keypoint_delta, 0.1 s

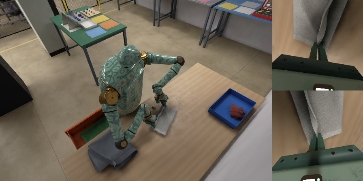R 72 1143 606, 35 92 -19, 81 -40 -43, 3. L 187 1140 808, 34 92 -20, -80 40 45, 7. Base. Camera 1975, -5 75 66, 100 6 0

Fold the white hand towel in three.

R496502502505497498498501502 L498502501497501502504497498
